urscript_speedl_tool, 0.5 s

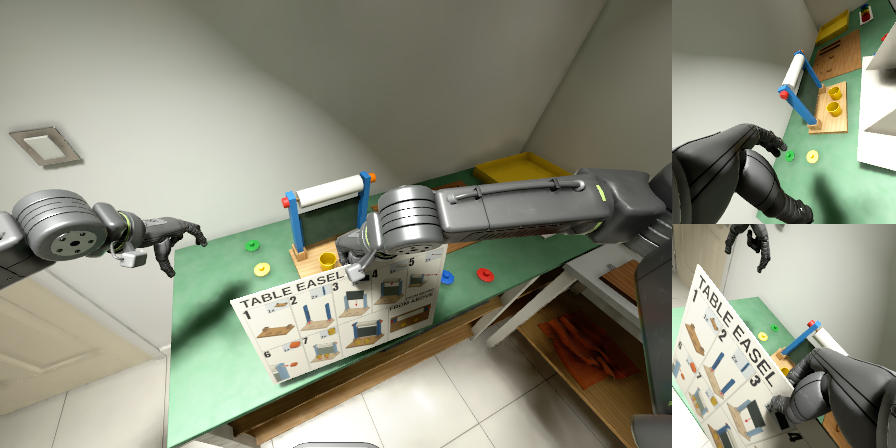R 29 397 266, 4 99 -12, -57 12 81, 0, tips 14 33 104, 17 45 106, 4 42 106, -10 38 102, -23 39 91. L -298 401 309, 0 100 0, -34 0 -94, 68, tips 13 1 105, 20 -80 106, 5 -80 105, -9 -34 55, -18 -33 50. Base. Head 0 45. Camera 731, 0 71 71, 100 0 0

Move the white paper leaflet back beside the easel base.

speedl(in_tool([0.000, 0.000, 0.000, 0.00, 0.00, 0.00]), a=5) # right
rq_move(255) # right
set_thumb([0.000, 0.000, 0.000]) # right
set_index([0.000, 0.000, 0.000]) # right
set_middle([0.000, 0.000, 0.000]) # right
set_ring([0.000, 0.000, 0.000]) # right
set_little([0.000, 0.000, 0.000]) # right
speedl(in_tool([0.000, 0.000, 0.000, 0.00, 0.00, 0.00]), a=5) # left
rq_move(38) # left
set_thumb([0.000, 0.000, 0.000]) # left
set_index([0.000, 0.000, 0.000]) # left
set_middle([0.000, 0.000, 0.000]) # left
set_ring([0.000, 0.000, 0.000]) # left
set_little([0.000, 0.000, 0.000]) # left
set_base([0.000, 0.002, -0.071])
set_head([0.00, 0.00])
